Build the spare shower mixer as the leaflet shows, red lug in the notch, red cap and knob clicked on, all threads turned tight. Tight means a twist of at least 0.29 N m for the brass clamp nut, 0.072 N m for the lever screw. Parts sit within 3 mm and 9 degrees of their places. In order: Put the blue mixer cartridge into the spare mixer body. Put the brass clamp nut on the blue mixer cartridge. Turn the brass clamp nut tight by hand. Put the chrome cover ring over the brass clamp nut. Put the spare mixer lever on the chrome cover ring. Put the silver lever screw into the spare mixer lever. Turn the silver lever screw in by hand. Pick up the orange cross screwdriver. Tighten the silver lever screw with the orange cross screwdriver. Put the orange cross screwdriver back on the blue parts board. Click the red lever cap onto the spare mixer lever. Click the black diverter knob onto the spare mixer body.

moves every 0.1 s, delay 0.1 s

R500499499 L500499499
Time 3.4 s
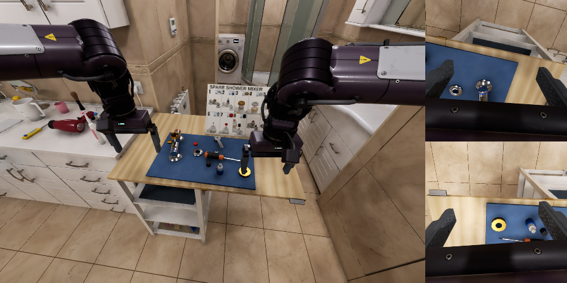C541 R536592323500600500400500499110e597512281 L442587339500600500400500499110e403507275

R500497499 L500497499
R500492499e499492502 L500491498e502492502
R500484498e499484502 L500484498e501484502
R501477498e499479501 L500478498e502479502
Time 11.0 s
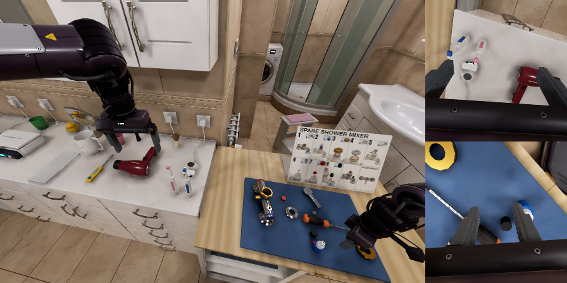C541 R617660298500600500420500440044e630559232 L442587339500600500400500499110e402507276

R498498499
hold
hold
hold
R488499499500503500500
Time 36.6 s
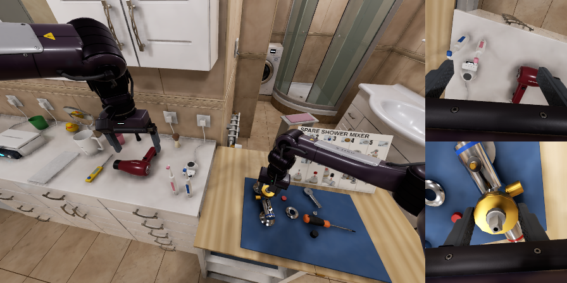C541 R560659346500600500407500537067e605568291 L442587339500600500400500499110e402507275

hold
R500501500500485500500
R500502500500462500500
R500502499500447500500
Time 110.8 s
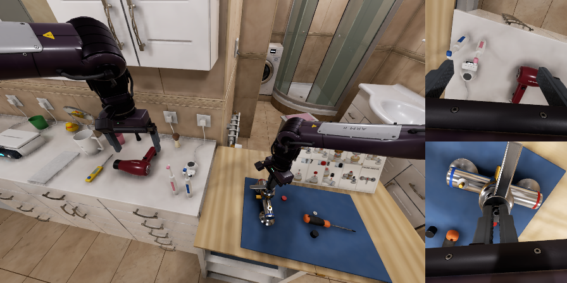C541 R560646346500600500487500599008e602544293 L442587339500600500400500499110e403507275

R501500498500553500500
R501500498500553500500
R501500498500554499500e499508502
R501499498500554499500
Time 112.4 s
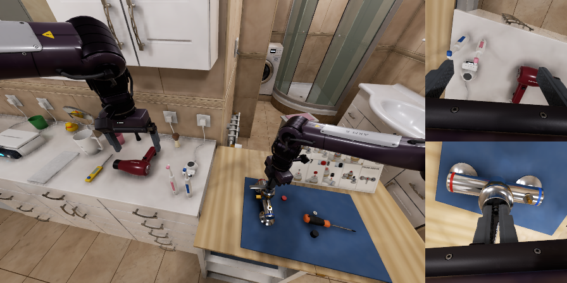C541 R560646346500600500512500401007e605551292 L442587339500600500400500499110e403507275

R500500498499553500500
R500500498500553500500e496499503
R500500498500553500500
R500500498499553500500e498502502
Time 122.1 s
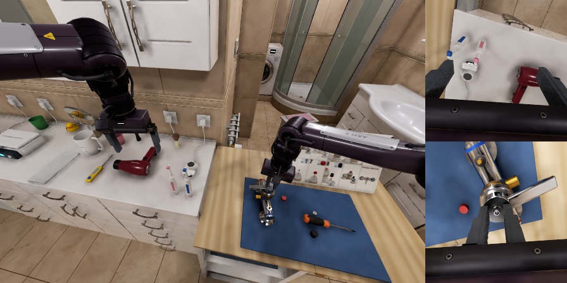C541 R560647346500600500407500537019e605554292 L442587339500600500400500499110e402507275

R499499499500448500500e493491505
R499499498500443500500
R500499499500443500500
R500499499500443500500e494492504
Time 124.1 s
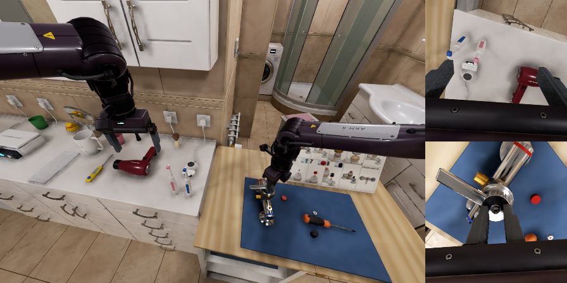C541 R560646346500600500565500576019e601542294 L442587339500600500400500499110e402507275

R500499499500443501500e500504501
R500499499500443500500
R500500498500444500500
R499499499500443500500
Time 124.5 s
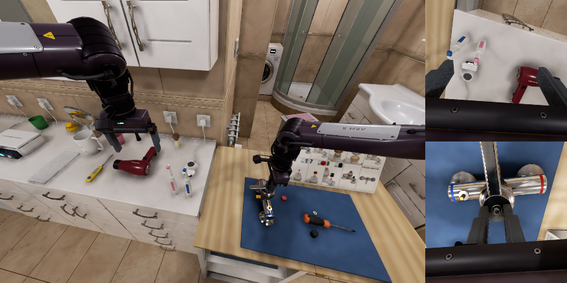C541 R560647346500600500495500600019e601542294 L442587339500600500400500499110e402507275

R500499499500456500500
R500499499500479500500
hold
hold
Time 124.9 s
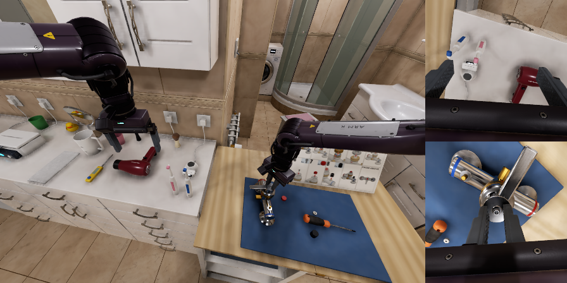C541 R560647346500600500447500584019e600539294 L442587339500600500400500499110e402507275

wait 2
R500499498500500500482
hold
R500499499
hold
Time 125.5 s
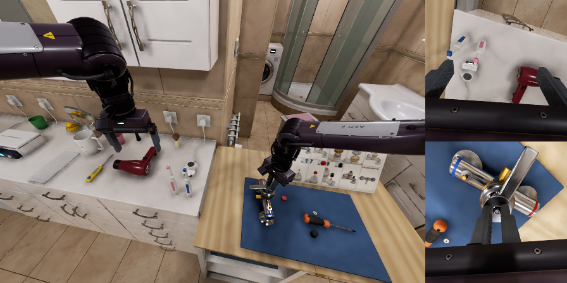C541 R560646346500600500447500585008e600539294 L442587339500600500400500499110e402507275

hold
hold
R500499498500512500500
R500499498500534500500
R500499498500548500500
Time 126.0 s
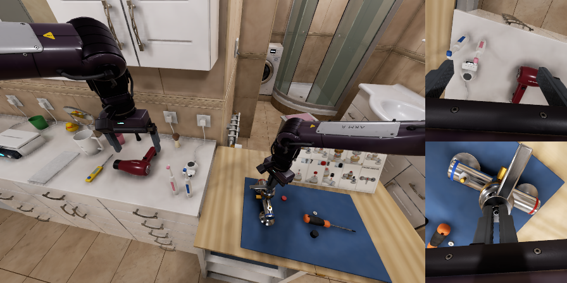C541 R560646346500600500468500595007e601540294 L442587339500600500400500499110e403507275

R500499498500552500500
R501499498500553500500
R501499498500553500500
R501499498500553500500e499508502
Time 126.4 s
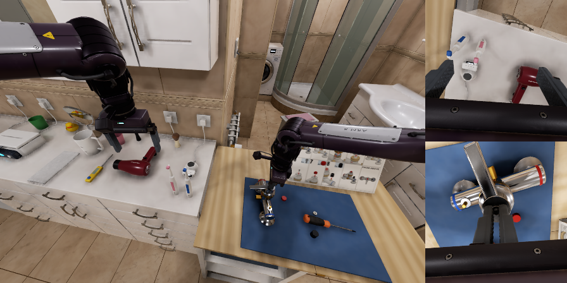C541 R560646346500600500546500589007e603546293 L442587339500600500400500499110e402507275

R501499498500553499500
R501499498499553499500
R500499498499553500500
R500499498500553500500
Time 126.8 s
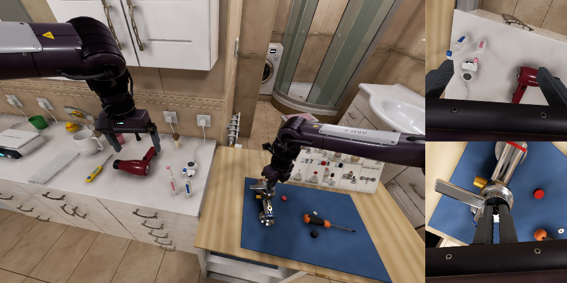C541 R560646346500600500596500527007e604549292 L442587339500600500400500499110e402507275

R500499498500552500500
R500499498500552500500e498500502
R500499498500553500500
R500499498500553500500e498501502
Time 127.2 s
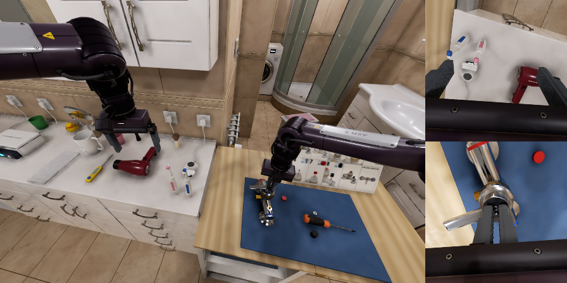C541 R560647346500600500591500459007e605551292 L442587339500600500400500499110e402507275

R500499498500553500500e496497503
R500499498500553500500
R500499498500553500500e498502502
R500499498499553500500e495498504
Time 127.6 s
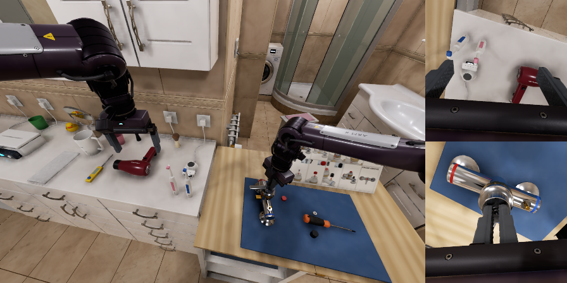C541 R560647346500600500532500405007e605552292 L442587339500600500400500499110e402507275

R500499498499553500500
R500499498500552500500e497499502
R500499498500552500500
R500499498500553499500e497502503
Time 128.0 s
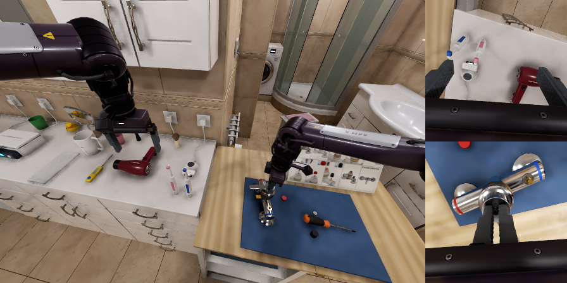C541 R560646346500600500454500411007e605550292 L442587339500600500400500499110e402507275

R500499498500553500500e496498503
R500499498500553500500
R500499498500553500500e496502503
R500499498499553500500e495498504
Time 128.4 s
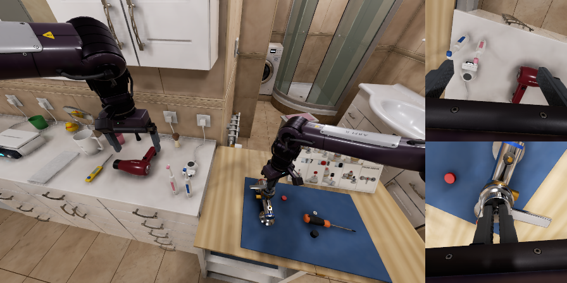C541 R560647346500600500402500482007e605551292 L442587339500600500400500499110e402507275

R500499498500553500500
R500499498500541500500
R500498498500519500500
hold
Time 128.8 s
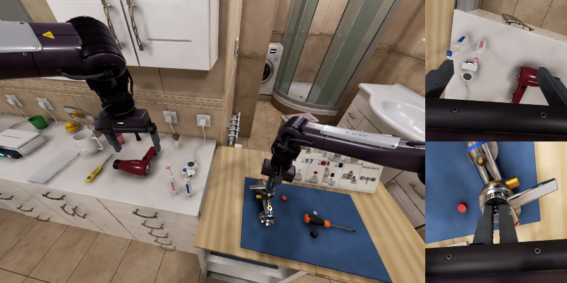C541 R560646346500600500407500538007e605552292 L442587339500600500400500499110e402507275

hold
R500498498500500500539
hold
hold
hold
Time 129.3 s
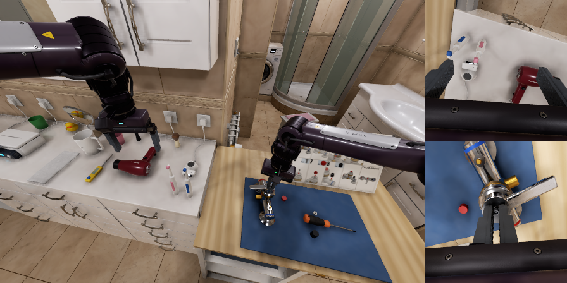C541 R560646345500600500408500539011e605552292 L442587339500600500400500499110e402507275

R500499499
hold
hold
hold
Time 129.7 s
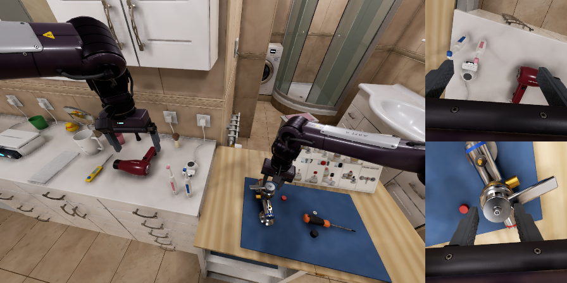C541 R560646346500600500408500539046e605552292 L442587339500600500400500499110e402507275

R501498498500499500500
R504491496498494501500
R510486492495488502500e500486499
R522490486491477502500e496481501
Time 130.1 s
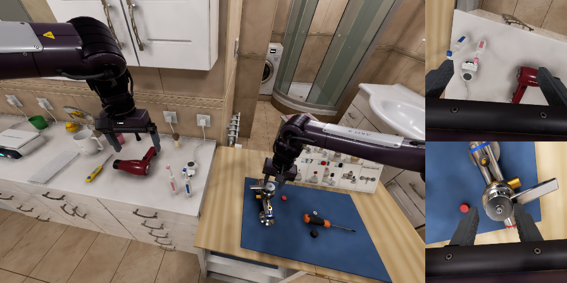C541 R562644345499600497405500533046e606552292 L442587339500600500400500499110e403507275

R532497481487466501500e495490503
R536506478484462500500
R537513478484461498500
R538519479484461496500
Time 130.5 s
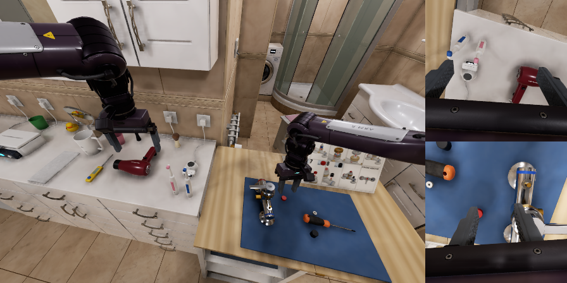C541 R578646336507597475403500475046e603547293 L442587339500600500400500499110e402507275

R539523480485461493500
R540525480487461491500
R540525482488461489500e482508513
R539525483490461488500e484508511
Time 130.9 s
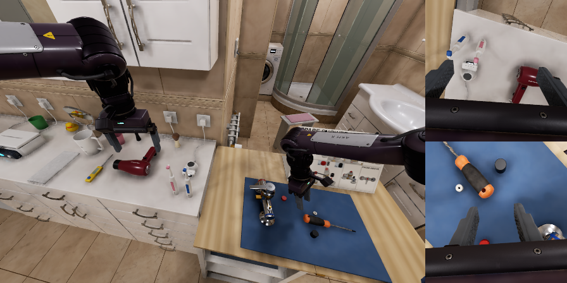C541 R593655328532589467428500431046e598550297 L442587339500600500400500499110e402507275

R537523486493464488500e488509508
R529518489495471489500
R519512493497480492500e496510503
R510506496499490496500e502508499
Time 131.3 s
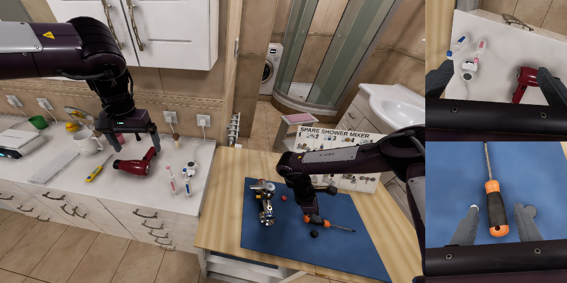C541 R609665324561577482472499404046e594554300 L442587339500600500400500499110e402507275

Re500503500
R500499499501499500500
hold
hold
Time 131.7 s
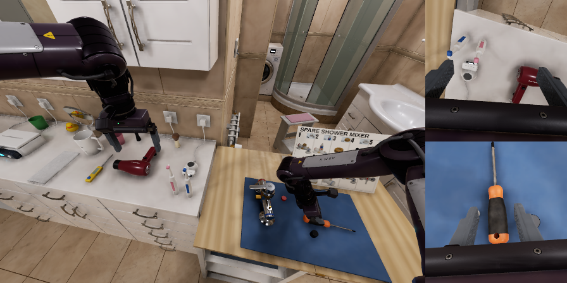C541 R610666323562577484475500403046e595554300 L442587339500600500400500499110e402507275

R498509499
R497519500e493521504
R498522501e494526503
R499522500e494523502
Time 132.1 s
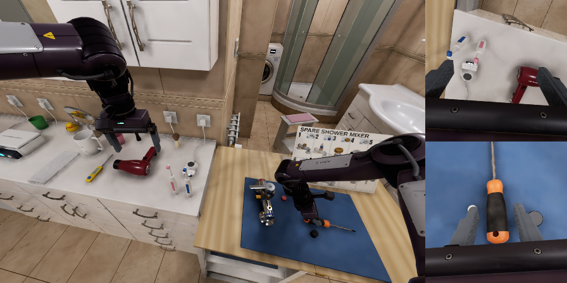C541 R609672324562577484475500403046e593560301 L442587339500600500400500499110e403507275

R500520499e496520500
R500516499e497520499
R500509498e497513500
Re499506500
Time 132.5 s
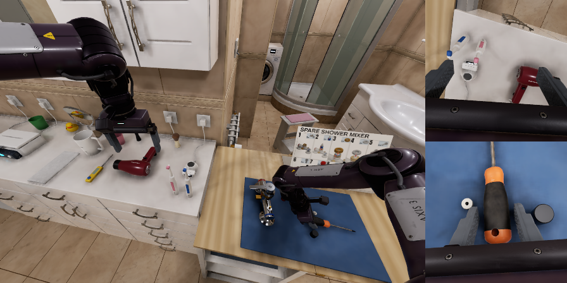C541 R609680324562577484475500403046e592568300 L442587339500600500400500499110e402507275

hold
hold
R499499499500500500497
hold
R500499499
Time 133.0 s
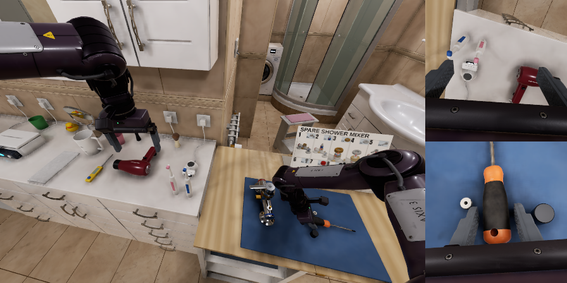C541 R609680324562577484475500403046e593568300 L442587339500600500400500499110e402507275

hold
R500499499500500500497
hold
R500499499500500500497
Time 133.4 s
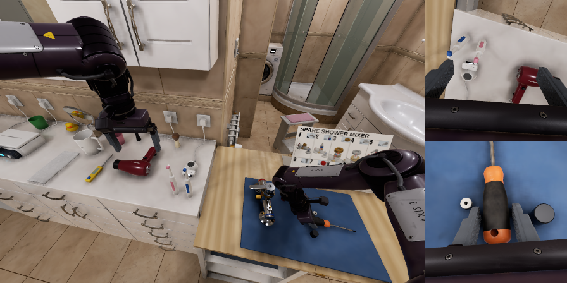C541 R609680324562577484475500403041e593568300 L442587339500600500400500499110e402507275

hold
R500499499500500500497
hold
R499499499501500500497
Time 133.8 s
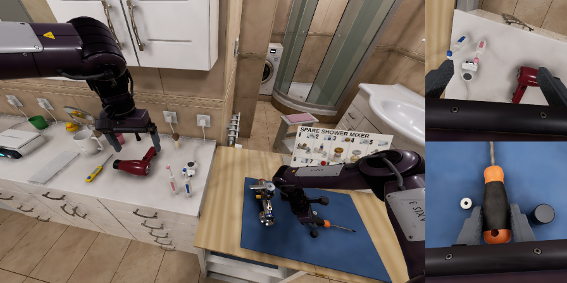C541 R609680324562577484475499403035e593568300 L442587339500600500400500499110e402507275

hold
R500497499500500500500
R500485499
R498471499500499500500
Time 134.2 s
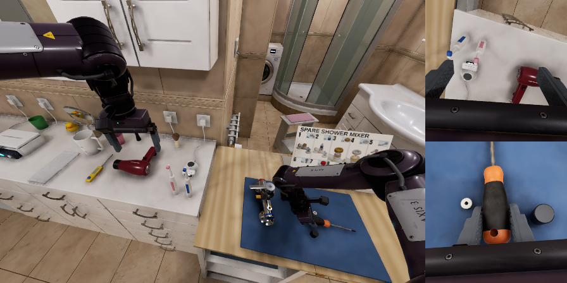C541 R609679324562577484475500403034e593567300 L442587339500600500400500499110e402507275

R492459498501495504500
R485451497502490509500
R479448496502486512500e532461473
R474447495501483515500e531464467
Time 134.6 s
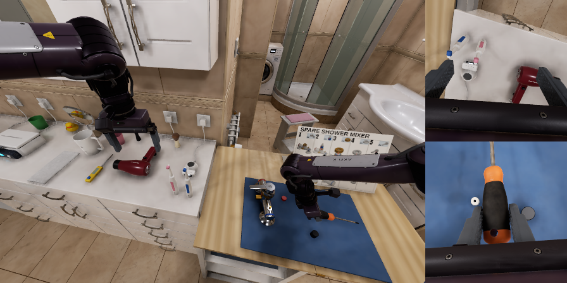C541 R604660323556583492486500401033e603555294 L442587339500600500400500499110e402507275

R472448495500482516500e529471463
R472450495499482516500
R472450495498482515500
R472451494496482515500e515486470
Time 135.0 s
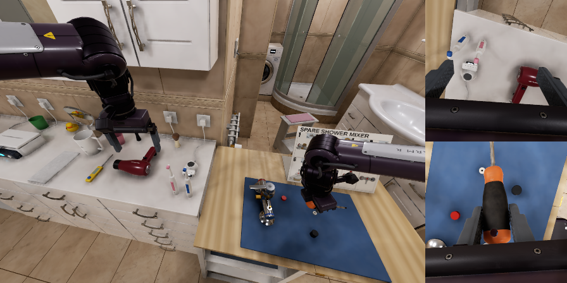C541 R590635321532595506517501401033e619541273 L442587339500600500400500499110e402507275

R471456493495482516500e509486476
R469464492494481517500e506491482
R466476490492478518500e502495491
R464488489489477518500
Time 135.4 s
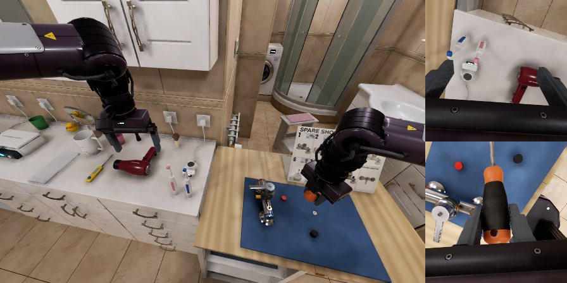C541 R577620318505600503546500411033e623537264 L442587339500600500400500499110e402507276

R463495489487476518500
R463498488486476517500
R463498487485476516500
R464499485483475515500
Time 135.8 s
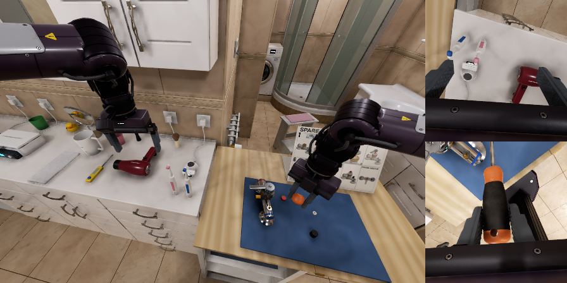C541 R563618313485597483572499431033e621536268 L442587339500600500400500499110e402507276

R467504485482476513500e470491540
R469511487483478510500e463491543
R475523489485482507500e463501542
R480535490488486505500e464512539
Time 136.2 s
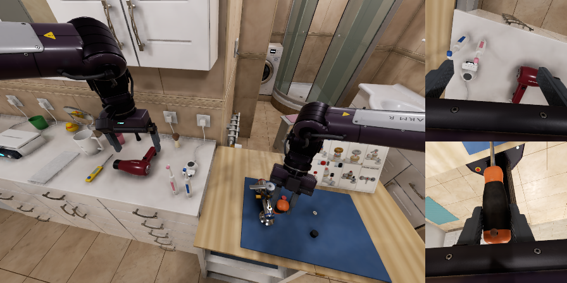C541 R549621308480586452592500460033e609532283 L442587339500600500400500499110e403507275

R486538492491489504500
R491535494494492502500
R496527496497496501500
R499518498
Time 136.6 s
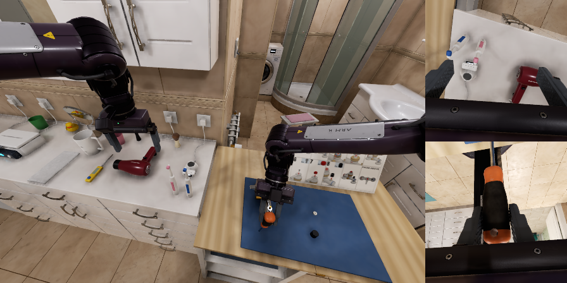C541 R544637305484577439597500475033e596539297 L442587339500600500400500499110e403507275

R500511499
R500508499
R501504501505500499500
R502504503510500497500
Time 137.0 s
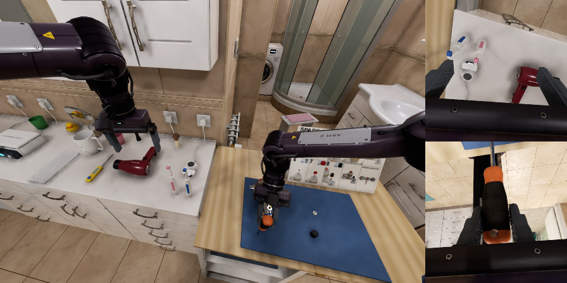C541 R544642305485578439597500475034e594543299 L442587339500600500400500499110e403507275

R502503504514500496500
R502502505517500496500
R502502506518500496500
R502501506519500496500
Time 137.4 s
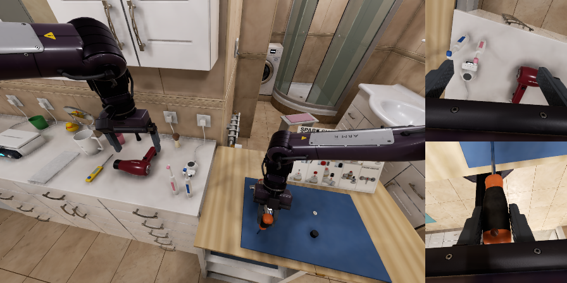C541 R544643308490591460597499475033e600540294 L442587339500600500400500499110e403507275

R502500506519500496497
R502500506518501496500
R501500506517501496500
R501499505516500496500
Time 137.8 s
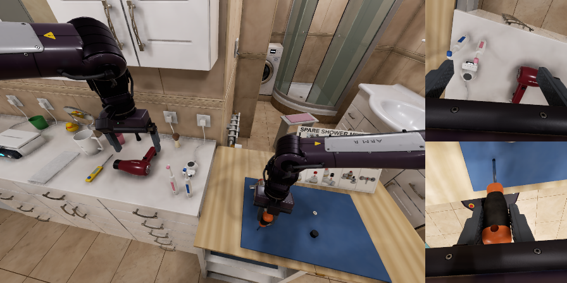C541 R545644310496598483597500475033e604538291 L442587339500600500400500499110e403507275

R501499504513500497500
R501499502509500498500
hold
hold
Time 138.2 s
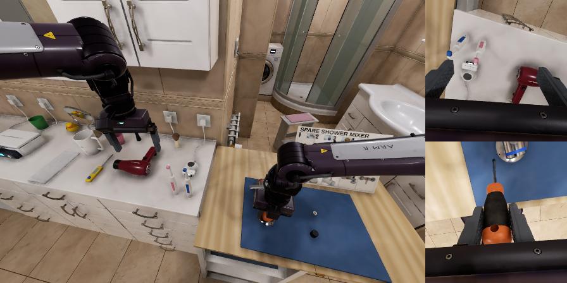C541 R545643312500600500597500475033e606538289 L442587339500600500400500499110e403507275

hold
hold
hold
R500500498
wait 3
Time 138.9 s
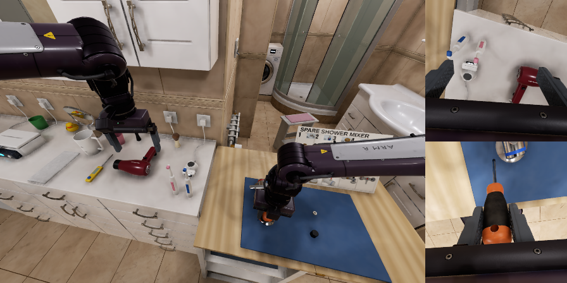C541 R545644312500600500597500475033e606538289 L442587339500600500400500499110e403507275

R500499498497500500500
R500498498493500501500
R500497498490500502500
R500497498488500503500
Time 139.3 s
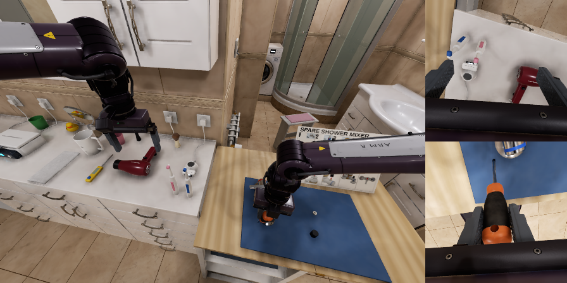C541 R546643312499600492597500475033e605538289 L442587339500600500400500499110e403507275

R499497498488500504500
R499497498490500503500
R500499498493500502500
R500501498496500501500
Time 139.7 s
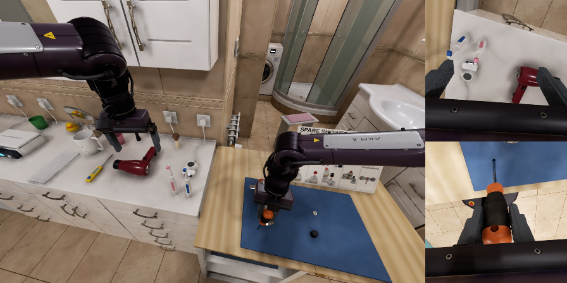C541 R545642311494597476597500475033e604539291 L442587339500600500400500499110e403507275

R500504498
R500506498
R501505500503500499500
R502506501507500498500
